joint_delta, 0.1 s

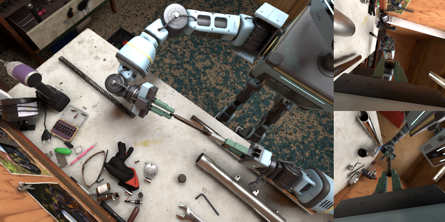R joints 139 56 -127 65 16 96 117, 540 -321 161, -17 98 -2, -74 -11 66, 13. L joints 106 29 -81 108 -56 4 45, 503 -108 152, 17 -98 5, -1 5 100, 25. Torso joints 357. Camera 742 -214 779, -31 -18 -94, -61 79 5

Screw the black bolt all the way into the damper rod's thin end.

R531484437501534507751487 L495499506500499503497475
